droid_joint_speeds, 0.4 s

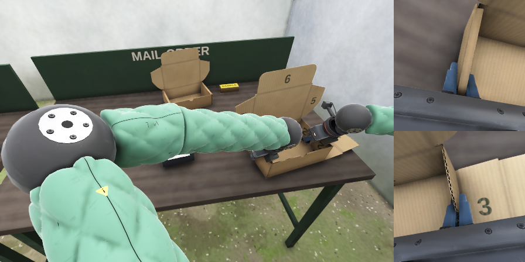R joints 94 51 -94 118 65 -74 65, 781 -190 844, 49 5 -87, 10 -100 0, 2. L joints 118 29 -121 116 79 -65 94, 745 47 847, 42 4 -91, 9 -100 0, 9. Torso joints 470. Base. Camera 313 349 1416, 73 -14 -67, -22 -98 -3

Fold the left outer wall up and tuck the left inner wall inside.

[0.00, 0.00, 0.00, 0.01, -0.01, 0.00, 0.01, 0.62, 0.00, 0.00, 0.00, 0.00, 0.00, 0.00, 0.00, 0.99, 0.000, 0.000, 0.000, 0.000]
